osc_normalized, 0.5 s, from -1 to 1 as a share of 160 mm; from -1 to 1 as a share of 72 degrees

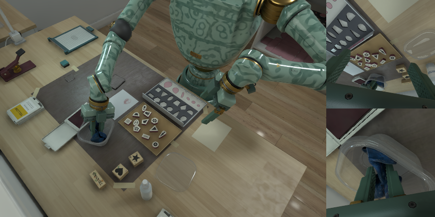R 703 -124 26, 44 8 -89, -82 44 -37, 19. L 467 196 177, 21 -36 -91, 86 50 0, 100. Base. Camera 920 318 753, -51 -33 -80, -56 83 2

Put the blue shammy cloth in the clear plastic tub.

[-0.001, -0.002, 0.071, 0.000, 0.000, 0.000, 0.49, 0.000, 0.000, 0.000, 0.000, 0.000, 0.000, -0.82, 0.000, 0.000, 0.000]
